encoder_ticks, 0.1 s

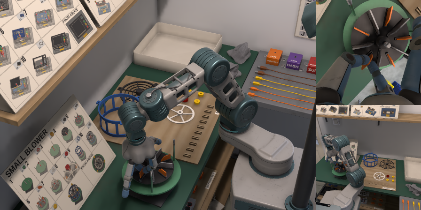R joints 21 -78 23 88 16 76 -131, 449 236 1001, -2 -16 -99, -99 12 0, 0, tips 0 -9 157, 114 0 146, 0 10 157, -114 0 146. Torso joints 591. Base. Camera -26 1258 2218, 29 -71 -64, -93 -36 -2
2289,1155,2310,3054,2229,2916,560,0,0,-9,157,114,0,146,0,10,157,-114,0,146,591,0,0,2048

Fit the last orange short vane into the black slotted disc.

2299,1149,2311,3063,2215,2902,573,0,0,-7,157,114,0,146,0,6,156,-114,0,146,591,0,0,2048
